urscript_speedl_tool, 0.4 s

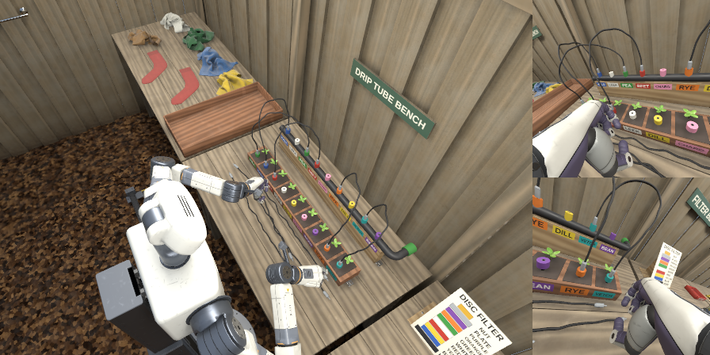R 170 1277 490, 18 97 17, 98 -19 6, 11, tips 18 29 107, 17 66 108, 7 44 74, -10 40 66, -22 39 60. L -13 1218 825, 41 91 -2, -32 13 -94, 11, tips 17 -28 106, 17 -66 108, 6 -43 74, -10 -40 66, -21 -39 59. Base. Camera 2204, -1 80 60, 100 1 0

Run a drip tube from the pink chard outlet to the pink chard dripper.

speedl(in_tool([-0.066, -0.030, 0.029, 0.06, -0.71, -0.62]), a=5) # right
rq_move(225) # right
set_thumb([0.000, 0.000, 0.000]) # right
set_index([0.000, 0.000, 0.000]) # right
set_middle([0.000, 0.000, 0.000]) # right
set_ring([0.000, 0.000, 0.000]) # right
set_little([0.000, 0.000, 0.000]) # right
speedl(in_tool([-0.199, -0.060, 0.052, -0.04, -0.91, 0.89]), a=5) # left
rq_move(225) # left
set_thumb([0.000, 0.000, 0.000]) # left
set_index([0.000, 0.000, 0.000]) # left
set_middle([0.000, 0.000, 0.000]) # left
set_ring([0.000, 0.000, 0.000]) # left
set_little([0.000, 0.000, 0.000]) # left
set_base([0.000, 0.000, 0.000])
